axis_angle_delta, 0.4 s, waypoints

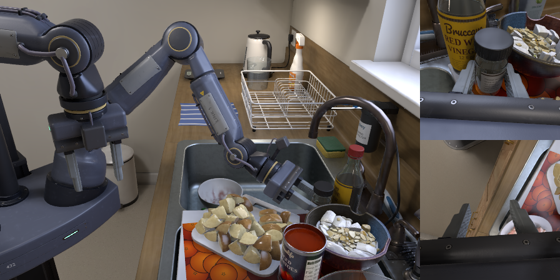R 392 58 409, 0 0 -100, 30 95 0, 58. L 609 475 237, 92 20 -34, 21 -98 0, 41. Camera 877 -165 735, -62 64 -45, 72 70 0

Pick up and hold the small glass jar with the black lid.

right position: 1.7 1.9 0.2; rotation: 0.00 0.00 -1.00 17.3
left position: -1.8 -0.5 3.0; rotation: 0.57 -0.55 -0.61 0.4; gripper: 3.1
